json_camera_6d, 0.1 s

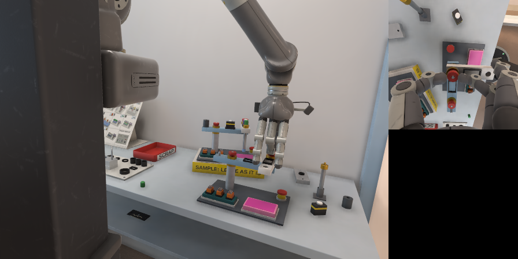R 246 70 759, -2 98 19, -45 16 -88, 22, tips 0 -25 157, 30 94 177, 0 20 161, -30 95 176. Base. Camera 385, 4 -98 -21
{"arm": {"position": [0.246, 0.070, 0.759], "rotation": [0.895, 0.103, -0.433, -0.445, 0.164, -0.880], "gripper": 0.022, "thumb": [0.000, -0.025, 0.157], "index": [0.030, 0.094, 0.177], "middle": [0.000, 0.020, 0.161], "ring": [-0.030, 0.095, 0.176]}, "base": [0.000, 0.000, 0.000]}

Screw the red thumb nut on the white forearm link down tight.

{"arm": {"position": [0.245, 0.068, 0.759], "rotation": [0.983, 0.074, -0.169, -0.180, 0.181, -0.967], "gripper": 0.034, "thumb": [0.000, -0.031, 0.157], "index": [0.030, 0.109, 0.169], "middle": [0.000, 0.029, 0.160], "ring": [-0.030, 0.109, 0.169]}, "base": [0.000, 0.000, 0.000]}
